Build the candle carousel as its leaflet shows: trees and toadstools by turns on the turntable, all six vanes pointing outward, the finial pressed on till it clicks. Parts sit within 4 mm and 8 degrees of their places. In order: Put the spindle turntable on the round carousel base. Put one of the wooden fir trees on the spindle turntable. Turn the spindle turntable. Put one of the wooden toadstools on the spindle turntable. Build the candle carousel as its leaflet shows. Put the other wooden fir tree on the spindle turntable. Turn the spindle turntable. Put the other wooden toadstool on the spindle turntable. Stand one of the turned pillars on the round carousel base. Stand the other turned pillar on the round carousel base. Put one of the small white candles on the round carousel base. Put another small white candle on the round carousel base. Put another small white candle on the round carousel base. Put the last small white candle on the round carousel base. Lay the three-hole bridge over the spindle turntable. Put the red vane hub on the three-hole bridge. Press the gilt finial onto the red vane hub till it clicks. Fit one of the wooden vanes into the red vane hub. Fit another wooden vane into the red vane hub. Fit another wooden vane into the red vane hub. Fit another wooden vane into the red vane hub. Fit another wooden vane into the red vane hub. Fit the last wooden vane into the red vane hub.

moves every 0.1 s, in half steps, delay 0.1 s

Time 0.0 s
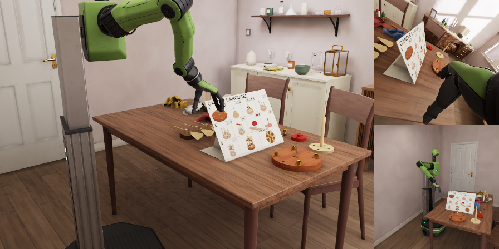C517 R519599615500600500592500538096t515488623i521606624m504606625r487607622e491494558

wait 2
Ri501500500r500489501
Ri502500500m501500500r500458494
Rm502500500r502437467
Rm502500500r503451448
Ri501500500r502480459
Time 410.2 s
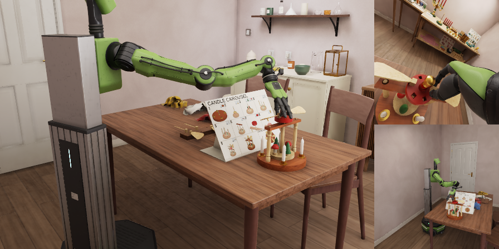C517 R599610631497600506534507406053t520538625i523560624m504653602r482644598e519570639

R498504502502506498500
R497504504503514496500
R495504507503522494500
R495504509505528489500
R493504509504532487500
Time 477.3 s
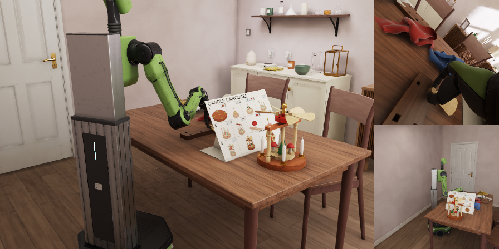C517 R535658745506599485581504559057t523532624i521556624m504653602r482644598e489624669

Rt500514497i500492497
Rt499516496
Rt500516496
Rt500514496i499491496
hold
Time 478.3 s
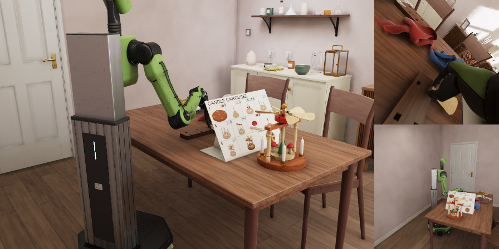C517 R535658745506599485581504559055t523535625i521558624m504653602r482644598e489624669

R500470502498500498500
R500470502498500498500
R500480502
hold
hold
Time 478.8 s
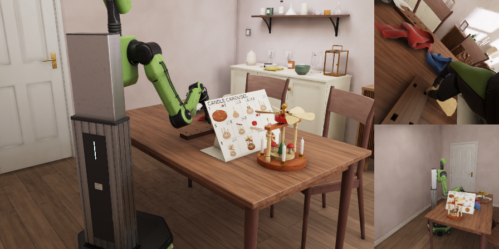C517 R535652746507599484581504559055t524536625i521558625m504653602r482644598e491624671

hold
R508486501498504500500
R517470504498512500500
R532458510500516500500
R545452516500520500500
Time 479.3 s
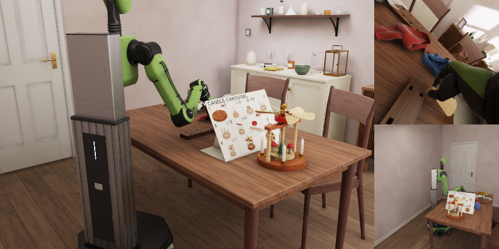C517 R537648746506598483584504554055t524536625i521558625m504653602r482644598e493623673

R559442520498522500500
R567434521498524500500
R571428517498526500500
R572422511500526500500
R571420505500524498500
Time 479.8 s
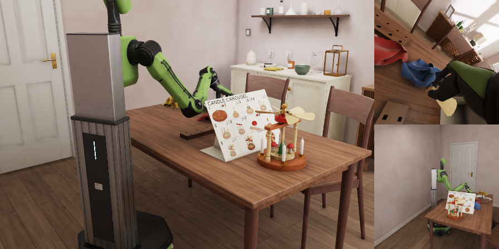C517 R554631752501598481594505534055t524536625i521558625m504653602r482644598e505616688

R570420497500522498500
R569420489498522500500
R568420483498522500500
R567422473500522500500
R568424465500520498500
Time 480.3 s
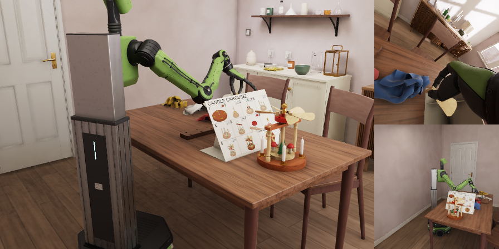C517 R574608749497598481599506512055t524536625i521558625m504653602r482644598e521598700

R569428456500520498500
R566434449498520498500
R564444437498520498500
R561454429498524498500
R556466420500530500500
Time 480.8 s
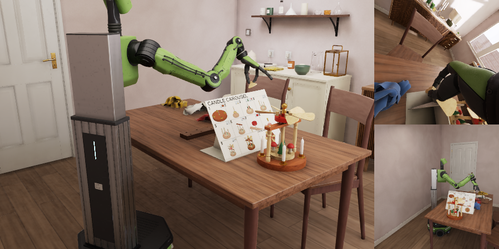C517 R591592735493598481600505492055t524536625i521558625m504653602r482644598e530583698

R549478417500532500500
R539490418498532498500
R530498423498532498500
R522506435498530500500
R515510448498526498500
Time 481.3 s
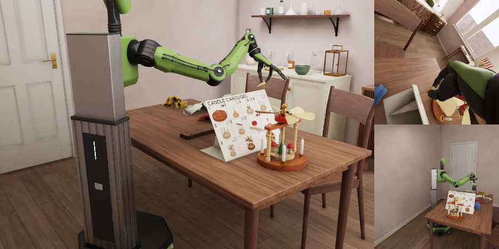C517 R601589716488598483594505466055t524536625i521558625m504653602r482644598e534576691

R509512460498520498500
R504512471498514498500
R502506484498508500500
hold
hold
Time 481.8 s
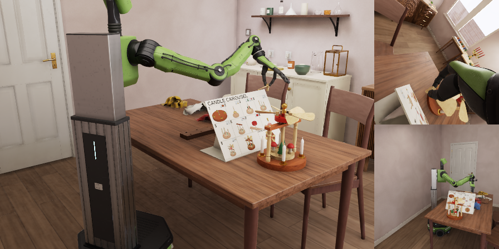C517 R603591708486598484588505453055t524536625i521558625m504653602r482644598e535575687

hold
B498500496
B493500483
R499500496 B487500465
B481501449
B477501439
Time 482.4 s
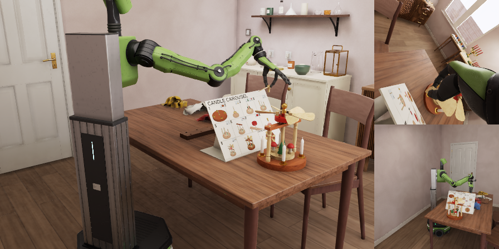C517 R603592697485598484586504449055t524536625i521558625m504653602r482644598e534575678

R499498496 B475501436
B477501440
B481501449
B486501464
R501500506 B493500483
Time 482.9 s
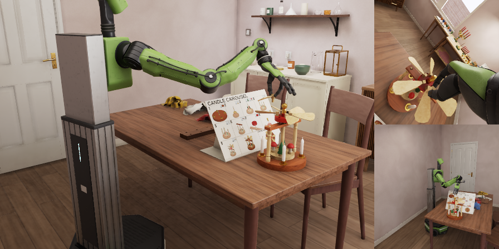C517 R595591643482598488572505431055t524536625i521558625m504653602r482644598e524575641

hold
R501502508
hold
hold
hold
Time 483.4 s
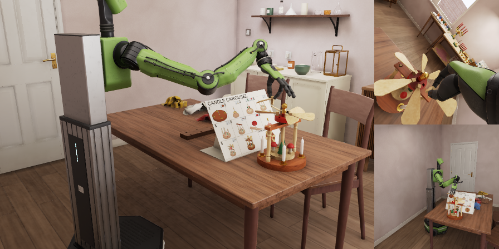C517 R593592637482598488571505429055t524536625i521558625m504653602r482644598e521575636

R498498500
hold
hold
hold
R499502494502506500500
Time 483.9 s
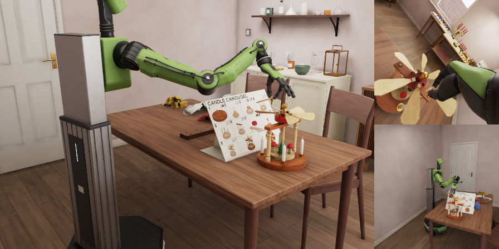C517 R593591637482598488571505429055t524536625i521558625m504653602r482644598e521575636

R501506490504510501500
R510512483504512501500
R517520476504510499500
R522532471504508497500
R525538473502506498500
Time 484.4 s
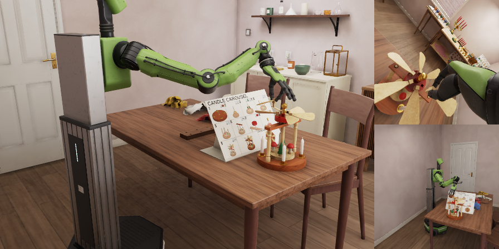C517 R595595633481598493564507424055t524536625i521558625m504653602r482644598e522573636

R522536483501504496500
R515530494
R506518499
hold
hold
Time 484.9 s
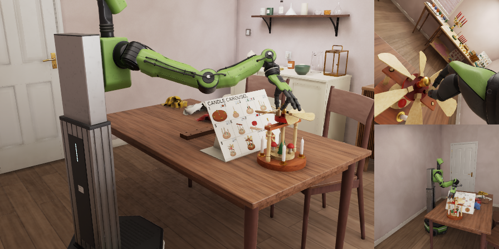C517 R599603630482598495562507422055t524536625i521558625m504653602r482644598e522574637

hold
hold
R500502502500502500500
R500506500
R500510500
R500510500
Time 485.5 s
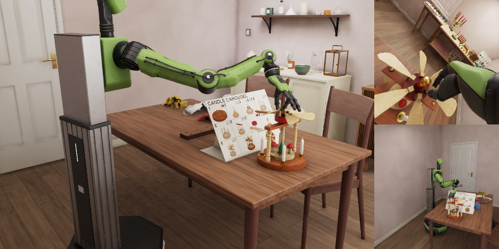C517 R599603630483598495562507422055t524536625i521558625m504653602r482644598e522574637

R500508502
R500508500
R500508500498496502500
R504506499497490504500
R504506499497488504500
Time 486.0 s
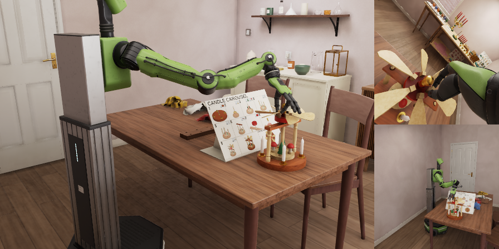C517 R599606630482598494563507423055t524536625i521558625m504653602r482644598e522575637

R504506499498492502500
R502510500
R500510500
R498510500
hold
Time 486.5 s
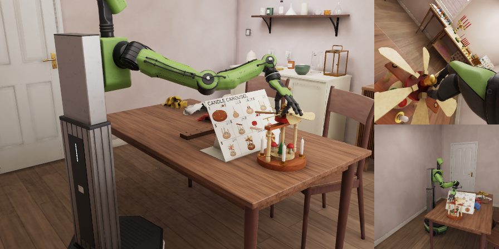C517 R600608630480598492567507426055t524536625i521558625m504653602r482644598e521576638

R500502500
hold
R500498500500500500500
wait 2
Rt500504498i500496498
Rt501493499i500504500
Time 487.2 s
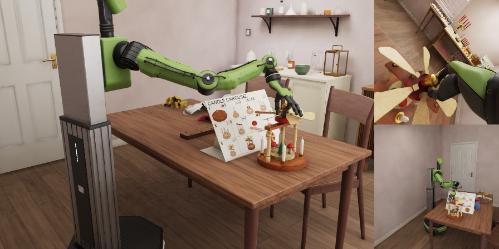C517 R600609630480598492567507426055t524536625i521558625m504653602r482644598e522576638

Rt501494499i499504500
Rt501493499i499504500
Rt499496500i500503500
Rt498500501i500501501
hold
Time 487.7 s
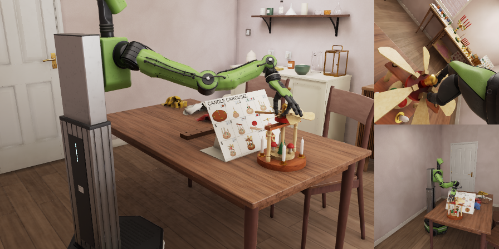C517 R600609629480598492567507426065t524528624i521563624m504653602r482644598e522576638

hold
Rt500502500
Rt500502499
Rt500501500
hold
Rt500501500
R500492500t500500499
R498480500
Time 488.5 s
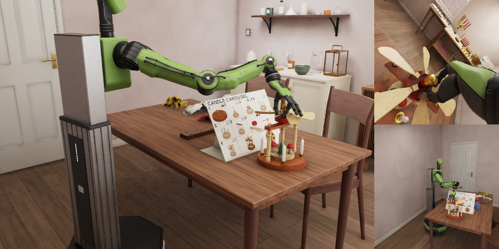C517 R600609629480598492567507426062t523531625i521563625m504653602r482644598e521576638

R498466500502500498500t500501500i500499500
R498454498504502497500t500502499
R499442492508504499500t500502500
R498434488510508499500
R503426490509508493500
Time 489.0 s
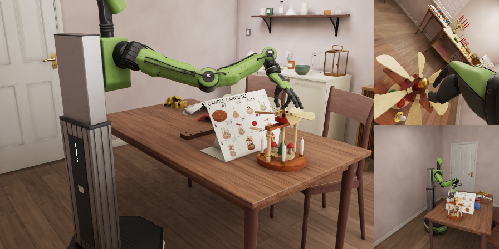C517 R600599629481598495566509425060t523532624i521562625m504653602r482644598e523571637

R507422495508506485500
R508428499506504483500
R504440497506502487500t500499500
R501454496505504491500
R499466494505504495500
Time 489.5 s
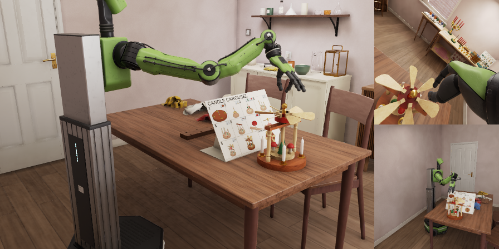C517 R602579627493600504563508423060t523532624i521562625m504653602r482644598e524563635

R499480496504502497500
hold
hold
hold
hold
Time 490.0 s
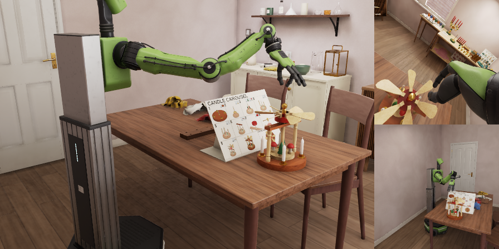C517 R602576627495600506562508422060t523532624i521562625m504653602r482644598e525562635

hold
hold
hold
hold
hold
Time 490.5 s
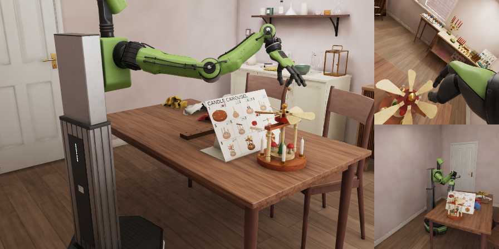C517 R602576627495600506562508422061t523532624i521562625m504653602r482644598e525562635

done
